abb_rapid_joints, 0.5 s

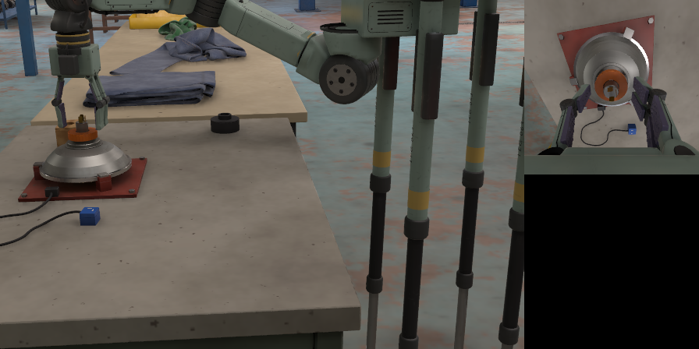R joints 31 115 -91 77 -65 95 148, 794 95 130, 0 0 -100, -98 21 0, 68. Torso joints 560. Base. Camera 584 1474 484, -10 -94 -33, -99 11 -2
MoveAbsJ [31.3,115.4,-91.2,76.5,-65.2,94.7,147.9], vmax, fine, tool0;
g_MoveTo 68.2;
Set_torso [559.6];
Set_base [0.0,0.0,0.0];

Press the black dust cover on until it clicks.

MoveAbsJ [45.0,116.4,-80.1,87.5,-63.5,100.1,146.9], vmax, fine, tool0;
g_MoveTo 53.4;
Set_torso [560.6];
Set_base [-0.3,0.2,0.0];
